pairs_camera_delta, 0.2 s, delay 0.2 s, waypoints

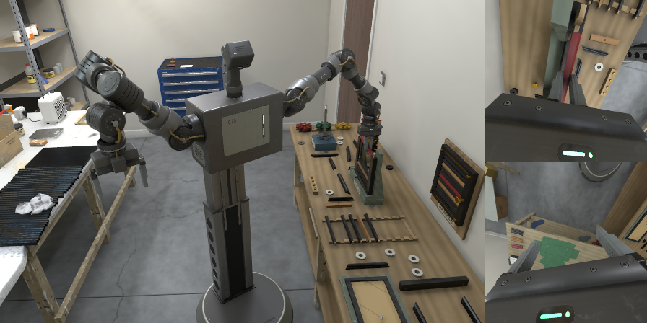R -327 76 1013, 5 87 49, 86 -29 42, 110. L 665 -75 1954, 5 93 36, -100 5 2, 13. Base. Camera 2001, -5 -87 -49

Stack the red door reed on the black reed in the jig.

R: position x=+1 y=+0 z=+0 | L: position x=+2 y=+23 z=+16 rotation rx=-0.4 ry=+0.0 rz=+0.0 grip=-13 | base forward=+0 left=+0 turn_left=+0.0
